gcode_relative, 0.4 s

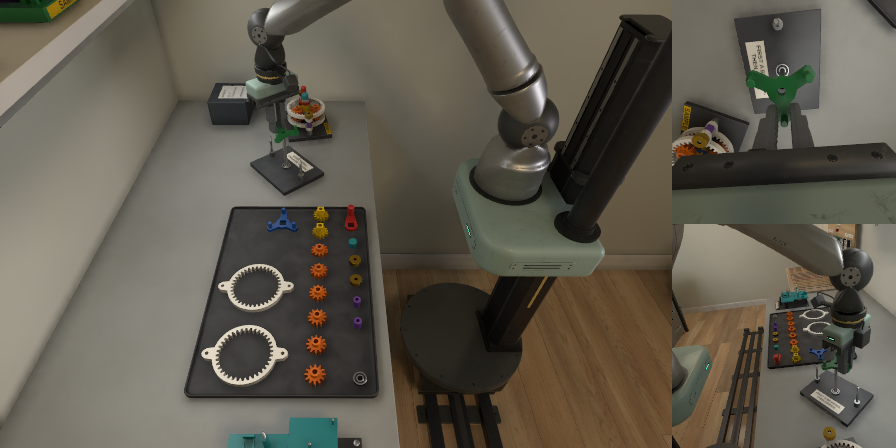R 581 -111 123, 0 1 -100, 77 64 0, 13. Base. Camera 441 762 662, 0 -71 -71, -100 0 1

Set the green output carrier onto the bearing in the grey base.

G91 G1 X-0.4 Y-0.4 Z-7.0 A-0.4 B0.0 C0.2 S0.0
